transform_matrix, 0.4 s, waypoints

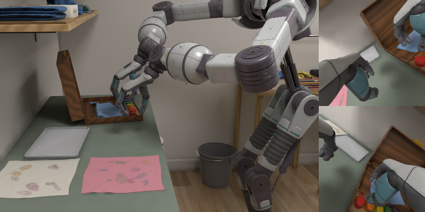R 697 -20 116, -1 0 -100, 100 4 -1, 40, tips 21 27 153, 30 88 155, 5 88 154. L 667 183 110, 0 0 -100, -100 4 0, 43, tips 22 -27 153, 30 -90 154, 6 -90 154. Base. Camera 712 1601 553, -10 -95 -29, -99 11 0
right matrix: -0.044 0.999 -0.007 0.697 0.999 0.044 -0.001 -0.020 -0.001 -0.007 -1.000 0.116; gripper: 0.040; thumb: 0.021 0.027 0.153; index: 0.030 0.088 0.155; middle: 0.005 0.088 0.154
left matrix: -0.035 -0.999 0.004 0.667 -0.999 0.035 0.000 0.183 0.000 -0.004 -1.000 0.110; gripper: 0.043; thumb: 0.022 -0.027 0.153; index: 0.030 -0.090 0.154; middle: 0.006 -0.090 0.154
base: 0.000 0.000 0.000

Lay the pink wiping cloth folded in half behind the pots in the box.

right matrix: -0.025 1.000 -0.007 0.630 1.000 0.025 -0.001 0.117 -0.001 -0.007 -1.000 0.108; gripper: 0.041; index: 0.030 0.089 0.155; middle: 0.005 0.089 0.154
left matrix: -0.071 -0.998 -0.001 0.620 -0.998 0.071 0.001 0.311 -0.001 0.001 -1.000 0.099; thumb: 0.021 -0.027 0.153
